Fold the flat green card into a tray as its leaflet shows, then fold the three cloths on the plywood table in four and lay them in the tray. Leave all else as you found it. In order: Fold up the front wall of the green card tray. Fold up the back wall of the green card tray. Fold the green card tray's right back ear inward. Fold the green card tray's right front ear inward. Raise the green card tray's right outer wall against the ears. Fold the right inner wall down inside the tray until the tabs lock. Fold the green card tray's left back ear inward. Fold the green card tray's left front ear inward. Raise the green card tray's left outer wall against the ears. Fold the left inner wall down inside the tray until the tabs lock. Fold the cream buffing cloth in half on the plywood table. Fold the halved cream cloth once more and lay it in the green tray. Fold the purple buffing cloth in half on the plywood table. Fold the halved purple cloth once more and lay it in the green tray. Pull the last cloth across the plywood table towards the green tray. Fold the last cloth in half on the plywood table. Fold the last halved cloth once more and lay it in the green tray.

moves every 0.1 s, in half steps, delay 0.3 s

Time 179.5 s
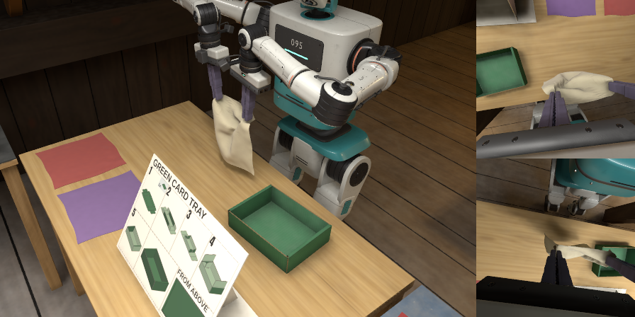C536 R482669562510599492559488420002e453605639 L506669530496599512441488580002e554620465

hold
hold
hold
hold
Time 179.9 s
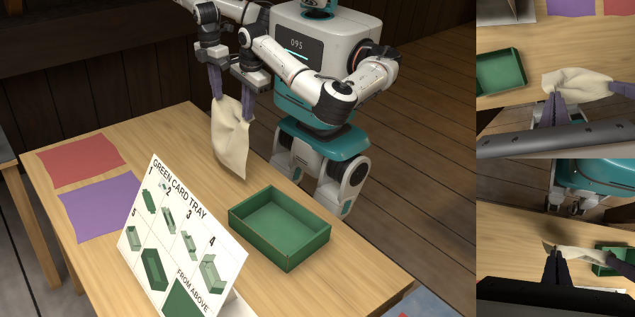C536 R483669562511599492559488420002e453605639 L506669530496599512441488580002e554620465

hold
hold
hold
hold
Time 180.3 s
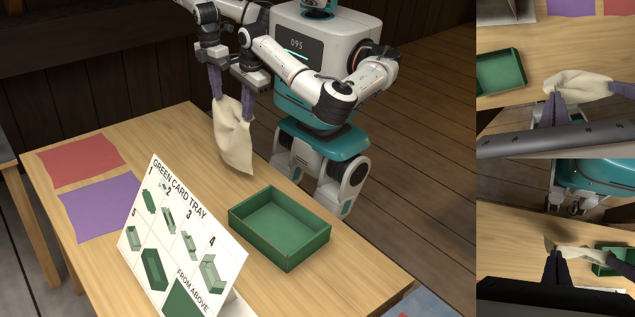C536 R483669562511599492559488420002e453605639 L506669530496599512441488580002e554620465

hold
hold
hold
hold
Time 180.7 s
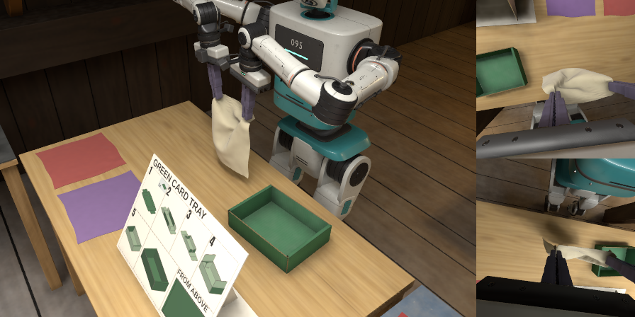C536 R483669562511599492559488420002e453605639 L506669530496599512441488580002e554620465

hold
hold
hold
hold
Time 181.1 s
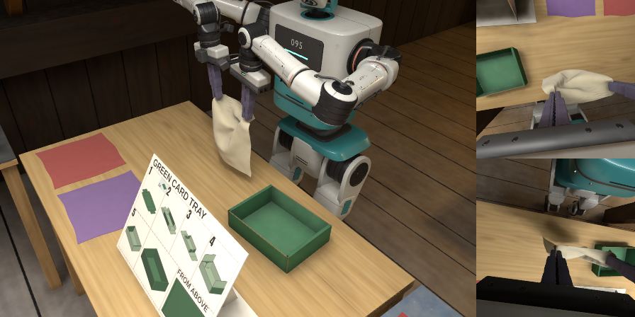C536 R483669562511599492559488420002e453605639 L506669530496599512441488580002e554620465

hold
hold
hold
hold
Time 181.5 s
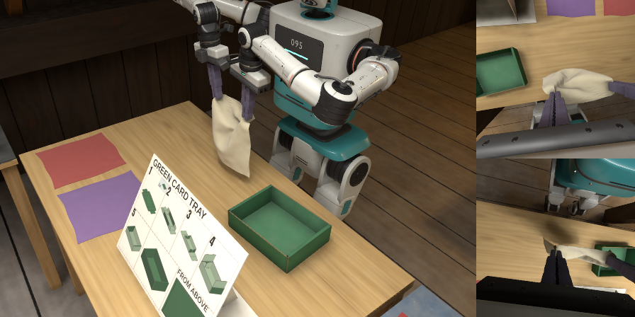C536 R483669562511599492559488420002e453605639 L506669530496599512441488580002e554620465

hold
hold
hold
hold
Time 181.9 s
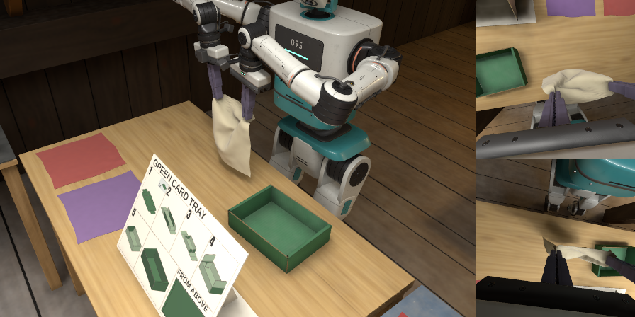C536 R483669562511599492559488420002e453605639 L506669530496599512441488580002e554620465

hold
hold
hold
hold
